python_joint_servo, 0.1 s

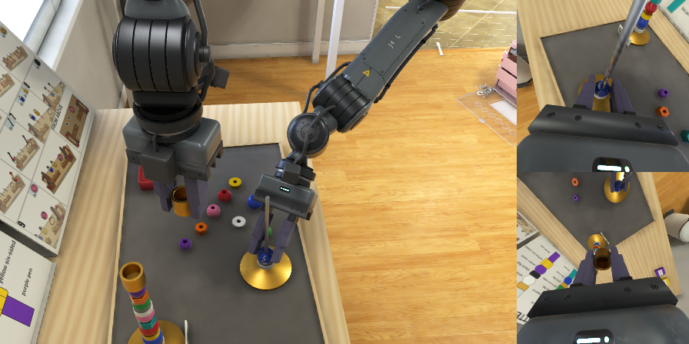R joints 127 19 -141 86 -54 37 -165, 572 -212 285, 0 0 -100, 67 74 0, 29. L joints 66 23 -106 91 -7 -26 -100, 536 -81 59, 51 -61 -62, -77 -64 0, 29. Torso joints 530. Base. Camera 973 -292 738, -64 29 -71, 41 91 0
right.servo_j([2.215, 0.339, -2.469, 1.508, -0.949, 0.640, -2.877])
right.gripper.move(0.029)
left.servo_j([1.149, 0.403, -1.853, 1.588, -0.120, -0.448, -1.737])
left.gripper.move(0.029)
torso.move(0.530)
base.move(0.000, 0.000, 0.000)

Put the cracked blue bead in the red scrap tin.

right.servo_j([2.215, 0.339, -2.469, 1.507, -0.949, 0.640, -2.877])
right.gripper.move(0.000)
left.servo_j([1.165, 0.413, -1.842, 1.613, -0.142, -0.458, -1.723])
left.gripper.move(0.021)
